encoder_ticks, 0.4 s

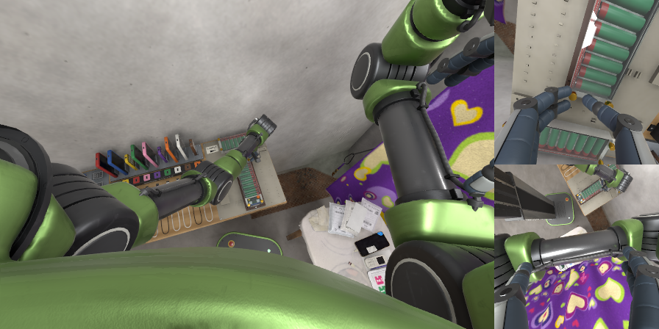R joints -3 76 130 -2 114 2, 271 -207 1622, 0 0 -100, 100 0 0, 126, tips 0 -75 146, 12 74 147, -12 74 147. L joints -22 26 50 -21 -112 -31, 520 79 911, -1 1 -100, -61 79 1, 15, tips 0 17 145, 12 -16 146, -12 -16 147. Torso joints 832. Base. Head 10 66. Camera 94 9 1814, 40 7 -91, 17 -99 0
2011,2917,3523,2022,3346,2066,126,0,-75,146,12,74,147,-12,74,147,1792,2343,2620,1813,778,1690,15,0,17,145,12,-16,146,-12,-16,147,832,0,0,2048,2159,2797

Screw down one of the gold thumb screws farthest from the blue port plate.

2012,2916,3523,2023,3346,2065,126,0,-75,146,12,74,147,-12,74,147,1874,2357,2601,2218,756,2305,16,0,17,145,12,-15,146,-12,-15,147,832,0,0,2048,2157,2796
